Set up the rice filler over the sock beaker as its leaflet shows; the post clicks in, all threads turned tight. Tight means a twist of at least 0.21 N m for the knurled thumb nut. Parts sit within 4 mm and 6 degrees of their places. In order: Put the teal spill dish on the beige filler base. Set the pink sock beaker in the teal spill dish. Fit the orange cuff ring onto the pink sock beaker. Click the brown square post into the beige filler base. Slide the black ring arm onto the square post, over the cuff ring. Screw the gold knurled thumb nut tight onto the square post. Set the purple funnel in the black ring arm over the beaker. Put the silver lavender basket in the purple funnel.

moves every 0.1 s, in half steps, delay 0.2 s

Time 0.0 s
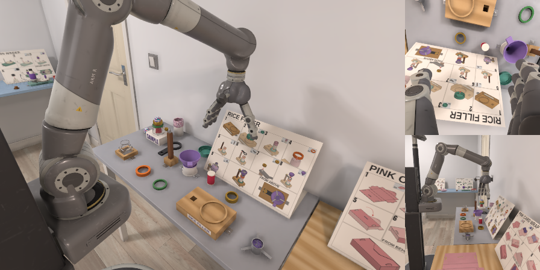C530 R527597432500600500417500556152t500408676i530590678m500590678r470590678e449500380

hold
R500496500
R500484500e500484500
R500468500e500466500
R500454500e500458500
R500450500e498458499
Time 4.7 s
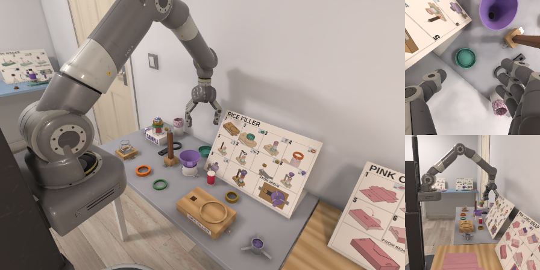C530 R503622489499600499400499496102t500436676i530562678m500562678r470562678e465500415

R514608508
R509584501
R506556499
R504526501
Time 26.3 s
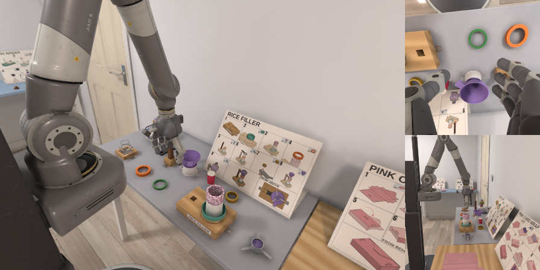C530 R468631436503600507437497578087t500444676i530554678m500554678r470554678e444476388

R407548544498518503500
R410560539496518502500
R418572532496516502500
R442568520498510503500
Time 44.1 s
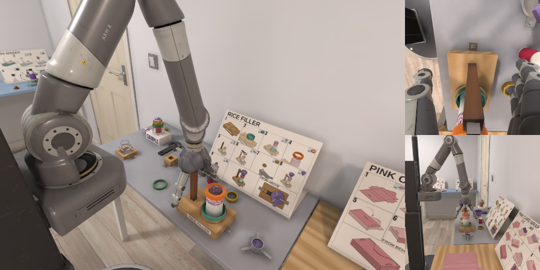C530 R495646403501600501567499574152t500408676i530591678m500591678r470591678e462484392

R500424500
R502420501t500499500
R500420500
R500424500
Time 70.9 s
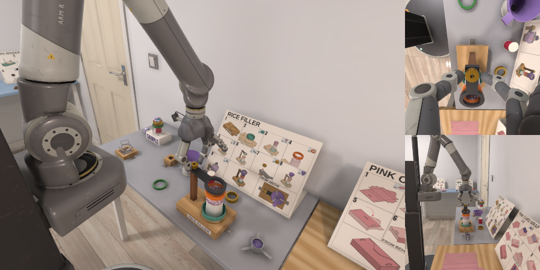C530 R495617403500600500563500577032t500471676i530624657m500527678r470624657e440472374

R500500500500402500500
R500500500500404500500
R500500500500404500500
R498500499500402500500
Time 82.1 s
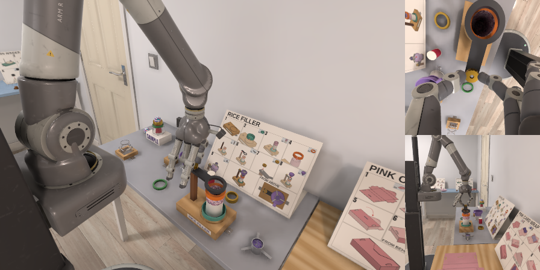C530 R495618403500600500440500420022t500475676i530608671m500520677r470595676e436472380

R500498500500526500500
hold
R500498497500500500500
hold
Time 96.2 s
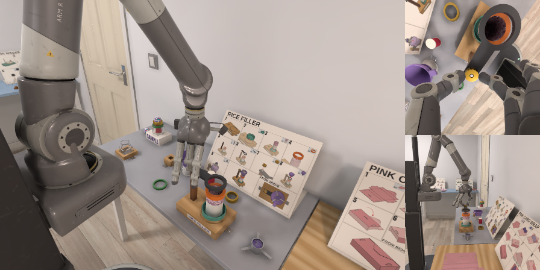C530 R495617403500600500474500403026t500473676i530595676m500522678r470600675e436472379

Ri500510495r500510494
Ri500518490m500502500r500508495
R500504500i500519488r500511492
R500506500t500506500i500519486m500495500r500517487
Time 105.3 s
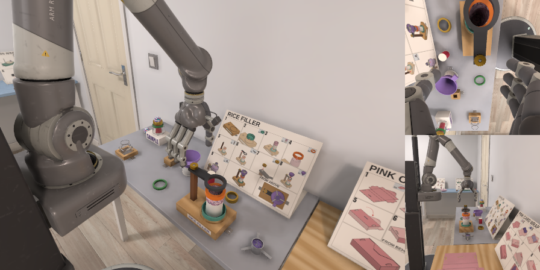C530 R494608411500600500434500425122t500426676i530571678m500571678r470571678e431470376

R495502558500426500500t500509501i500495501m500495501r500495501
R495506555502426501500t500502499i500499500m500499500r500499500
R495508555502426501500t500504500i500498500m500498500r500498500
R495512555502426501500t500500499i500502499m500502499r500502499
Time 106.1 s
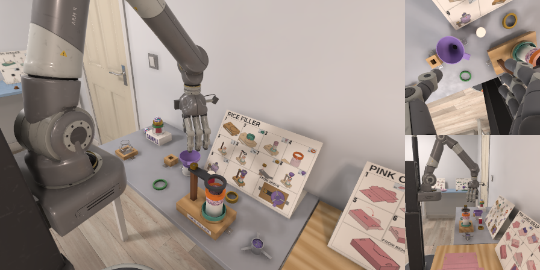C530 R491611436500600499542499409118t500429676i530569678m500570678r470569678e435474389

R495548555502428501500
R497568549503434500500
R495588541501446498500
R497582525501466498500
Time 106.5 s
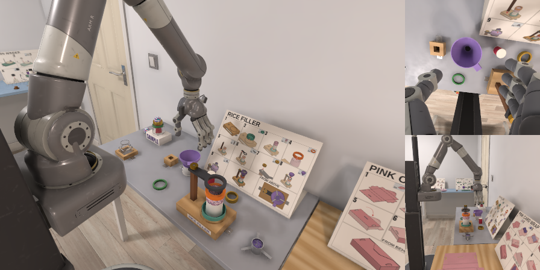C530 R490620449499600499584500446117t500429676i530570678m500569678r470570678e441479399

R497562510502486501500
R499534502503496500500
R501512498
hold
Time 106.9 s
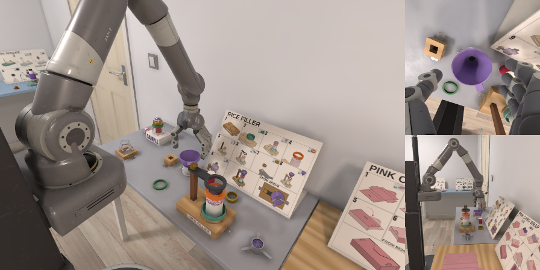C530 R489636454499600499594500466117t500429676i530570678m500569678r470569678e449488410

hold
R500518500t500506500i500494500m500494500r500494500
R498534499t500512500i500488500m500488500r500488500
R500538500i500488500m500488500r500488500
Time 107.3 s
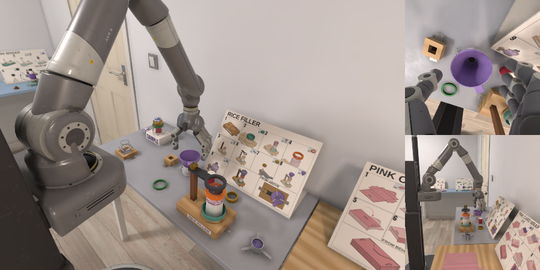C530 R490637454500600500594500466117t500429676i530569678m500569678r470569678e449488411

R500532500t500508500i500489500m500489500r500489500
R500518500t500505500i500495500m500495500r500495500
R500506500500498500500t500505500i500496500m500496500r500496500
Rt500497500i500499500m500499500r500499500
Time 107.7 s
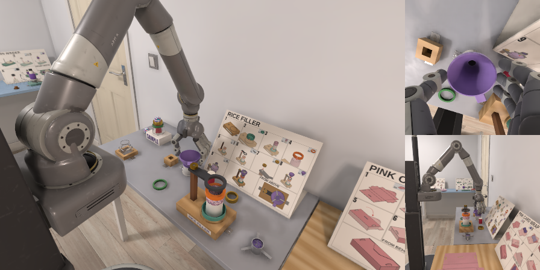C530 R489645453500600500594500466093t500440676i530556678m500556678r470555678e452492415

R501500498500500500500t500502500i500496500m500495500r500496500
Rt500508500i500494500m500492500r500494500
Rt500512500i500493500r500493500
Rt500516499i500490499m500488499r500490499
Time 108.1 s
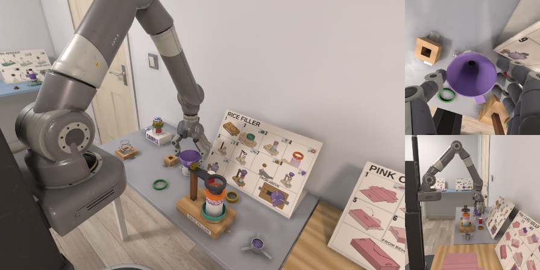C530 R490645453500600500594500466091t500440676i530552678m500554678r470552678e453493415

Ri500491499m500486499r500492499
Rt500515499m500484499r500493499
hold
R500494500i500494500
R500474500
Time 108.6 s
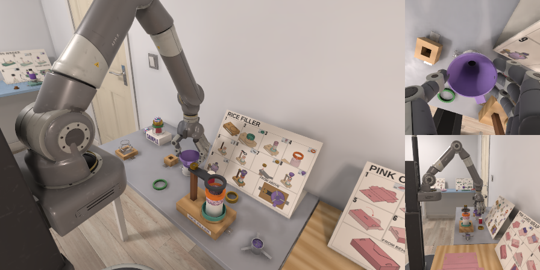C530 R490646453500600500594500466088t500442676i530546678m500554678r470546678e453493415

R500450500
R501428498
R506412495500502500500
R521400481499508502500
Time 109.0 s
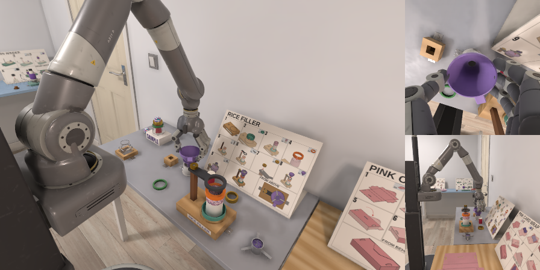C530 R490638453500600500594500466088t500442676i530546678m500554678r470546678e450490412

R538398464499514502500
R554408445500522500500
R560422430497526500500
R559436417497530500500
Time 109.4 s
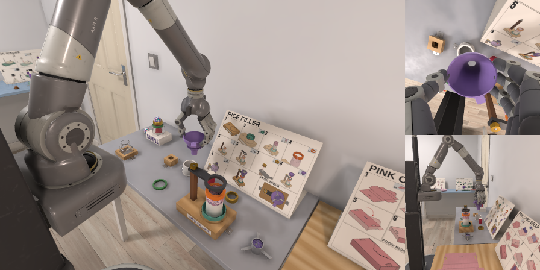C530 R496616448500600501591500459088t500442676i530546678m500554678r470546678e444480399

R558446409499532502500
R550456396499534502500
R542464390498536499500
R530470386498536499500
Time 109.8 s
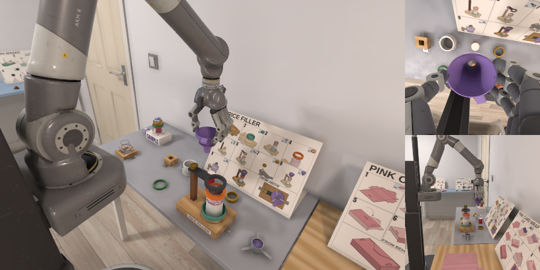C530 R509602429500600501579501438088t500442676i530546678m500554678r470546678e442475387

R520476384497536500500
R508486383497534500500
R497496387498530499500
R491506417498522499500
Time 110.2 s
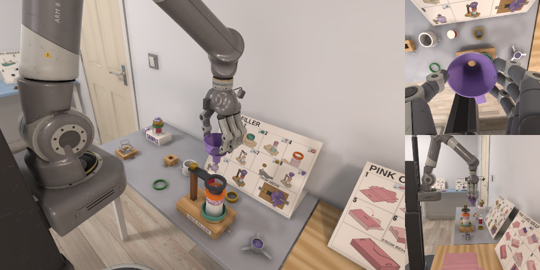C530 R515596403500600500559500419088t500442676i530546678m500554678r470546678e438472376

R490514449497514500500
R496512478
R501504496500502500500
hold
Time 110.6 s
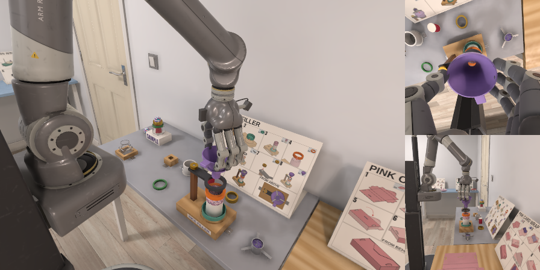C530 R513598387500600500546500411088t500442676i530546678m500554678r470546678e435470369

hold
R500520500498500499500
R498540499500500497500
R498550499
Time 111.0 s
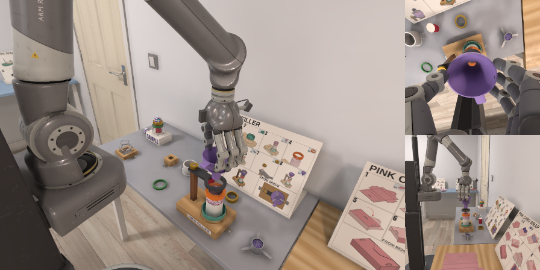C530 R513598386500600500545500411088t500442676i530546678m500554678r470546678e435470369

R500550500
R500542500
R500528500
R500512500
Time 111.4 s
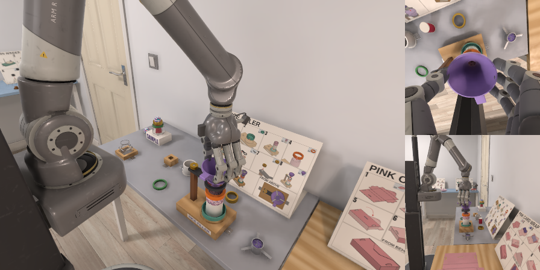C530 R513609386501600500545500411088t500442676i530546678m500554678r470546678e441472374

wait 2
Rt500511500i500496500m500489500r500496500
Rt500504500i500499500m500496500r500499500
Rt500499500i500501500m500501500r500501500
Rt500498500i500502500m500502500r500502500
Rt500497500i500503500m500503500r500503500
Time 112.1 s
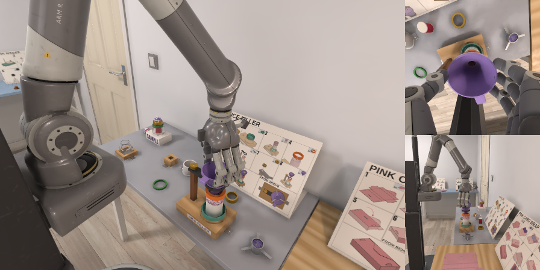C530 R513612386501600500545499411091t500441676i530546678m500555678r470546678e443473376

Rt500496500i500504500m500504500r500504500
Rt500491500i500516500m500509500r500515500
Rt500494500m500506500
Rt500498500
Rr500504500
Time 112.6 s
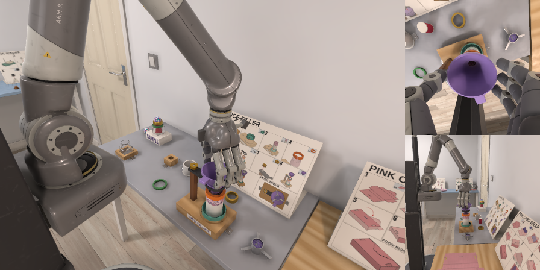C530 R513612386501600500545499411104t500435676i530557678m500562678r470557678e443473376

Ri500501500r500502500
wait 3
R500480500
R503460500t500504500i500496500m500496500r500495500
R516456502t500512500i500488500m500489500r500488500
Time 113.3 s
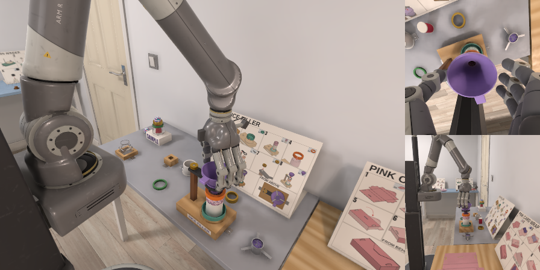C530 R513612386501600500545499411105t500435676i530563678m500563678r470563678e443473376

R536464501m500489500r500488500
R568476495t500509500i500488500m500489500r500488500
R593490483t500505500i500488500m500488500r500488500
R598508462t500504500i500488500m500488500r500489500
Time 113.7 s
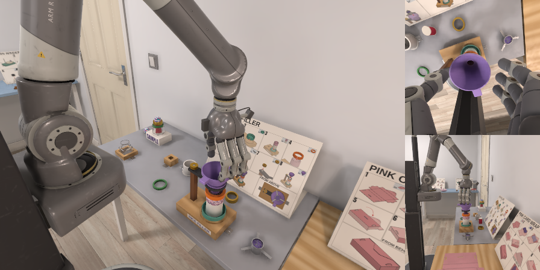C530 R517603386502600500545499411088t500443676i530554678m500555678r470554678e440472374

R590528444502500501500t500507500i500495500m500495500r500495500e584534516
R571550433t500511500i500496500m500495500r500496500e585536505
R551570429500500500500t500503500m500498500e580538498
R532584435t500502500m500497500
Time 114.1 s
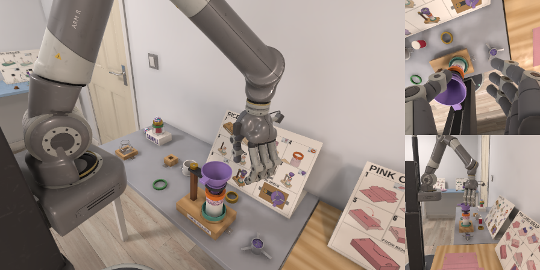C530 R537604379500600500546500411071t500449676i530542678m500542678r470542678e457478380

R519594442t500502500
R509602453t500508499i500496499m500496499r500497499
R503608465t500503500i500499500m500499500r500499500
R499608477t500503500i500498500m500498500r500498500
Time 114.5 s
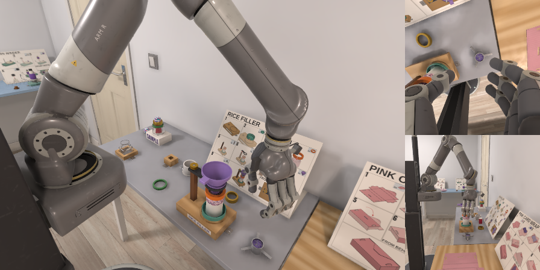C530 R546622365499600500546501411063t500454676i530540678m500540678r470540678e474487379

R498602486i500501500m500501500r500501500
R497578490r500501500
R498552496
R497526500m500501500
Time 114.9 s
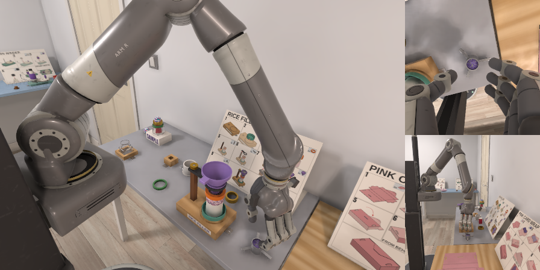C530 R547646359499600500546501411057t500458676i530538678m500538678r470538678e488499377

hold
hold
hold
R500516503500498500500t500504500i500496500m500496500r500496500
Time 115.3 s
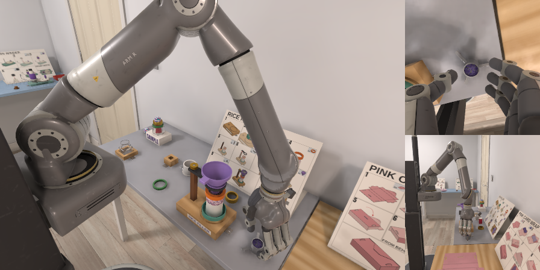C530 R547653358500600500546500411057t500458676i530539678m500539678r470539678e492503377

R499530504t500512500i500488500m500488500r500489500
R500532503t500504499i500498500m500498500r500499500
R502526501t500502500i500498500m500498500r500499500
R500516500t500505500i500495500m500495500r500496500
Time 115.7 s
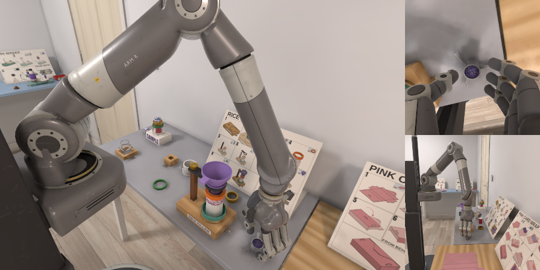C530 R546656359500600500546500411049t500462676i530535678m500535678r470535678e494505377

Rt500504500i500495500m500495500r500496500
Rt500505500i500495500m500495500r500496500
Rt500502500i500499500m500499500r500499500
Rt500506498i500497499m500497499r500497499
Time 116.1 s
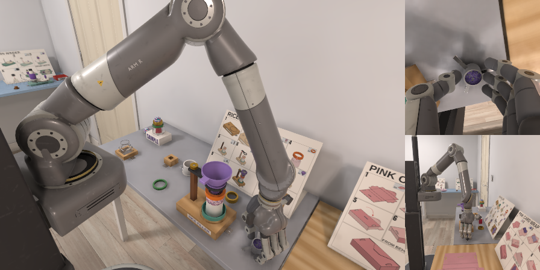C530 R547660359500600500546500411039t500468676i530530678m500530678r470531678e496508376

Rt500511497i500494499m500494499r500494499
Rt500514496i500493498m500492498r500493499
Rt500511497
Rt500511497i500496499m500488497r500495499
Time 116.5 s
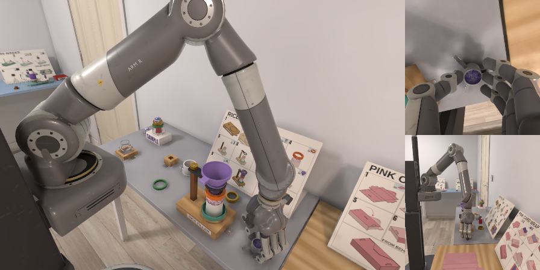C530 R547660359500600500546500411033t500472675i530526677m500528678r470528677e496508376

Ri500497500m500486497
Rt500509498
Rt500508498
R500496500t500506499i500500501m500489498r500501501
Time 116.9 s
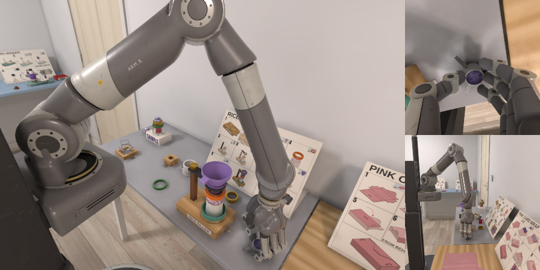C530 R547660359500600500546500411031t500475674i530520676m500530678r470521676e496508376

R500476500t500505499i500502501m500490498r500502501
R500450500t500503499m500491498r500502501
R499416502t500502499i500503500m500492498r500503500
R495392504t500501500i500503501m500493499r500503501
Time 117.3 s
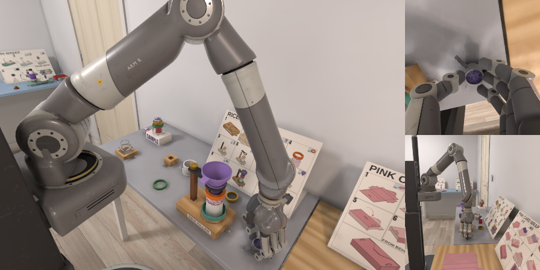C530 R547658359500600500546500411032t500475675i530520677m500530679r470522677e495506377

R491382506499498502500t500501500
R487380511t500503499i500501500m500492498
R481382516497498500500
R475384521498498499500t500504499m500493498r500499500
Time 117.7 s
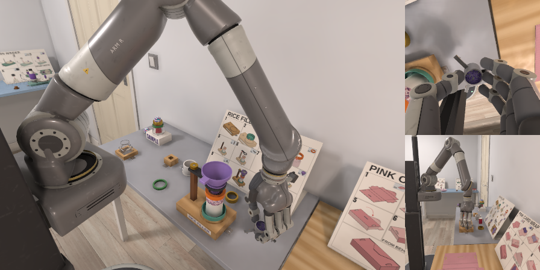C530 R546636360501600500547500412033t500473676i530523678m500529679r470525678e482493378

R465390529498496499500
R453398538496496499500t500505499i500499500m500493498
R440412553494494498500
R426432565494492498500
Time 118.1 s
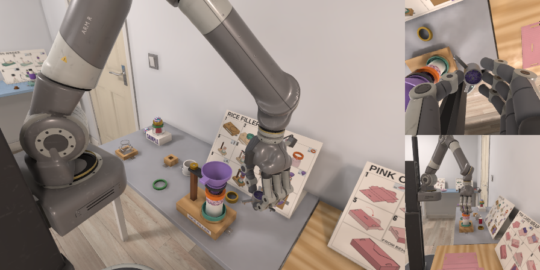C530 R540610364502600499549498413033t500472676i530523677m500528679r470524678e462480378

R415460570492492497500t500504499
R413484573492492497500m500494498
R427510564494494498500t500503500i500501501
R447526546496496499500r500501500
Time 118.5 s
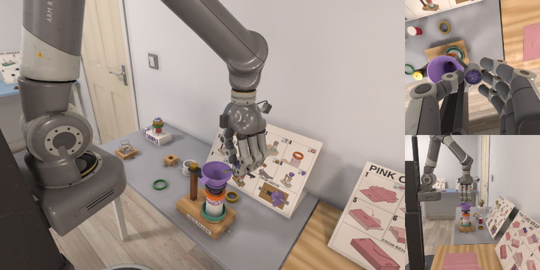C530 R524595377506600495553492415032t500472676i530522677m500528679r470524678e439471371

R474528523t500503499i500501500m500494499
R493518507500498500500t500503499m500495499
R499510502t500502499
Ri500501500r500501500
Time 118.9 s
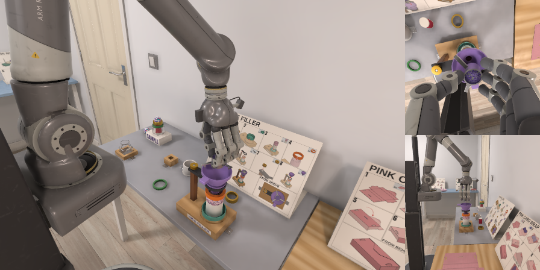C530 R512599388508599491555488418033t500472676i530523678m500528678r470524678e433470369

R500500500502500501500
Rt500504499i500499500m500494499r500499500
Rt500506499
R500502500t500507498m500493498
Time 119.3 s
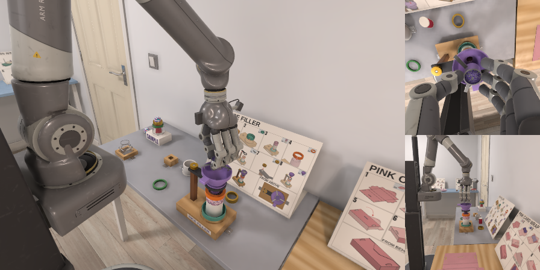C530 R512600388508599492556489418033t500471676i530524678m500528679r470525678e434470369

R502514497504502505500t500506499
R505526494506504509500t500504499m500494498
R505528494t500503499i500501500r500501500
R500520497t500502499m500495499
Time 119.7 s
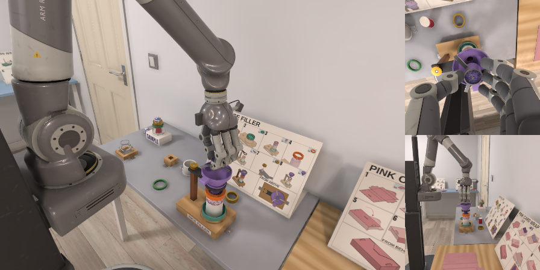C530 R512601387506600493556491417032t500472676i530523677m500528679r470524678e435470371

R497510500
hold
Rt500504499m500494499
Rt500505499i500499500r500499500
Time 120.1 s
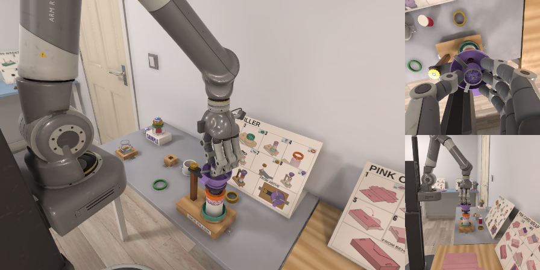C530 R513606387504600494555493417033t500472676i530523677m500528679r470525678e439471374

Rt500504499m500495499
Rt500501500i500499500m500498500r500499500
Rt500499500i500501500m500501500r500501500
Rt500497500i500503500m500502500r500503500
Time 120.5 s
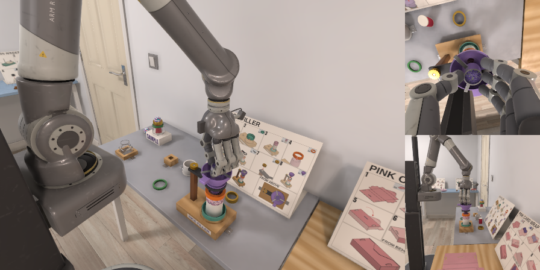C530 R513606387504600494555493417033t500472676i530523677m500528679r470524678e439471374

Rt500496500i500505500m500503500r500505500
Rt500495500i500506500m500504500r500506500
Rt500494499i500509500m500505499r500507500
Rr500506500
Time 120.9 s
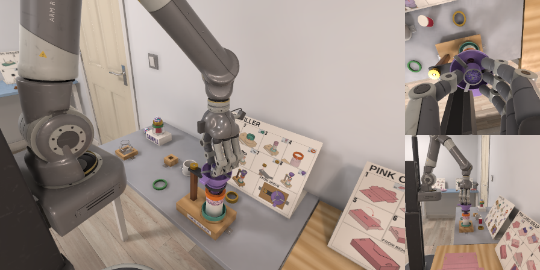C530 R513606387504600494555493417038t500469676i530525677m500530679r470527678e439471374

Rm500502499
Rt500498500
hold
hold
